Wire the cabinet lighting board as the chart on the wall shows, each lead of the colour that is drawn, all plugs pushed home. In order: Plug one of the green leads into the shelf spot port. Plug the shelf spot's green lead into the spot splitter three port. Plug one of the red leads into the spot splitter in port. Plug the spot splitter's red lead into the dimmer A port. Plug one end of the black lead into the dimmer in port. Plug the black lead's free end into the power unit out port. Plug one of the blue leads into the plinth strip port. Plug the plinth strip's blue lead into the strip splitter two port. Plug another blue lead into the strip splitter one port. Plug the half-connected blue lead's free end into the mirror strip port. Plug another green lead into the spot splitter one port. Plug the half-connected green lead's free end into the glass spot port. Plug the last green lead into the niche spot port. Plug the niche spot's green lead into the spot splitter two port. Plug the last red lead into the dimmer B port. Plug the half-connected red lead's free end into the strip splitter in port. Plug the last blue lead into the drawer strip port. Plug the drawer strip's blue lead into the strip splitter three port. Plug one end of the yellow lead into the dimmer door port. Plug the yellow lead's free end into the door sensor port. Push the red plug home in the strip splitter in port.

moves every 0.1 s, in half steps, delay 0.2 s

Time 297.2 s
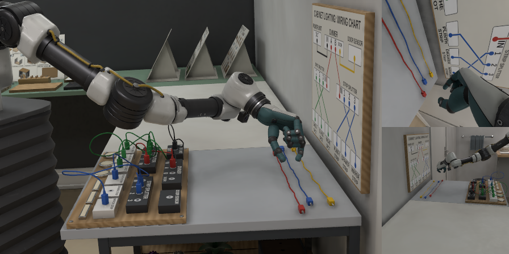C515 R555608574503572430600503507012t515528624i516566625m506543574r490540566l479539560e458567567

R515522471494508494500
R517548471491508493500
R509562482490502495500
R500564494
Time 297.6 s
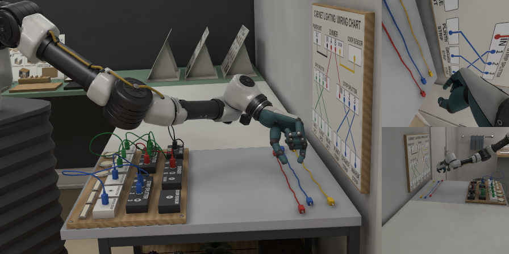C515 R556610572502570429600502505012t515528624i516566625m506543574r490540566l479539560e458568570

R496550499496498499500
R496526501
R496510501
hold
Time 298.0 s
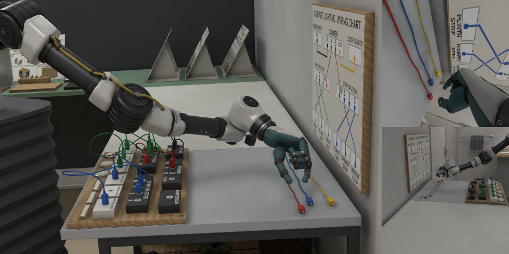C515 R558621569502567426600500503012t515528624i516566625m506543574r490540566l479539560e457573579

hold
hold
hold
hold
R496494499
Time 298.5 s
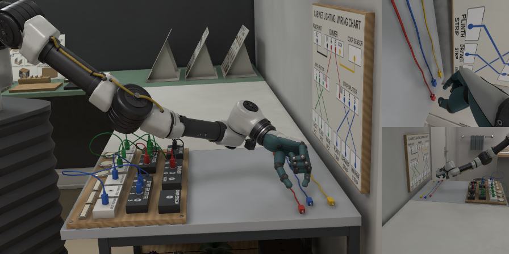C515 R558623569503567426600500504012t515528624i516566625m506543574r490540566l479539560e456573580

R495492498
hold
hold
hold
R499508479500504500500
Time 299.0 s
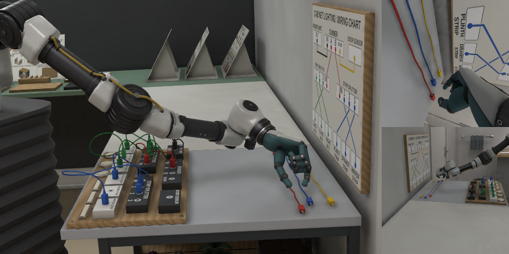C515 R557623569503567426600500504012t515528624i516566625m506543574r490540566l479539560e456573579

R502522459500508500500
R503534444500510500500
R503536448
R499532462499504498500
R496524478
